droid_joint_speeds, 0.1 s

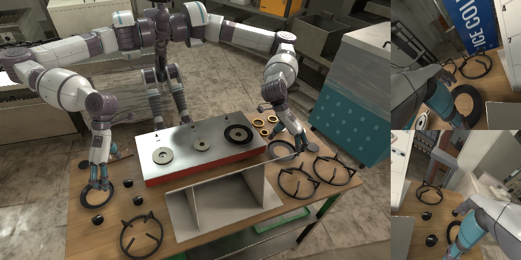R joints 131 65 -103 111 -124 78 -99, 754 -384 120, 0 -1 -100, 86 -50 0, 119, tips 21 -11 153, 34 128 154, 9 128 155. L joints 106 57 -79 101 46 -80 76, 821 350 54, 0 0 -100, -87 -49 0, 113, tips 22 8 154, 34 -125 155, 9 -125 154. Torso joints 402. Base. Camera 1336 -237 817, -68 22 -70, 33 94 -2

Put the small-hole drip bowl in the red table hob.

[-0.19, 0.22, -0.01, -0.19, -0.12, -0.34, -0.20, 0.00, 0.000, 0.000, 0.000, 0.000, 0.000, 0.000, 0.000, 0.000, 0.000, -0.01, 0.00, 0.00, 0.00, 0.00, 0.01, 0.00, 0.06, 0.000, 0.000, 0.000, 0.000, 0.000, 0.000, 0.000, 0.000, 0.000, 0.003, 0.000, 0.000, 0.00]
